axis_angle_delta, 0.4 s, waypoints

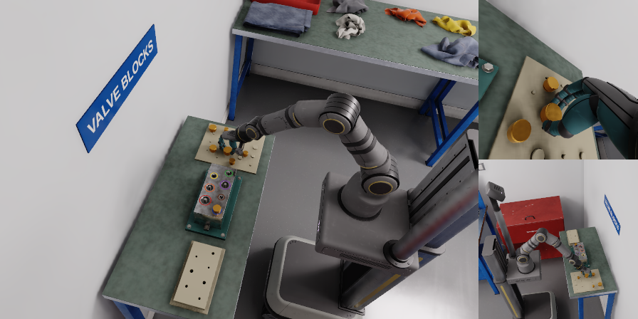R 552 -122 30, 0 1 -100, 90 -44 -1, 27, tips 13 18 104, 20 58 105, 6 58 105. Base. Camera 391 687 1018, 8 -62 -78, -97 -24 9

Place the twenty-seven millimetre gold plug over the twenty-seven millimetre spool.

position: 0.0 0.1 1.3; gripper: 1.2; thumb: 0.1 1.3 -0.4; index: -0.1 -0.6 -0.1; middle: -0.1 -0.5 -0.2
base: 0.0 0.0 0.0
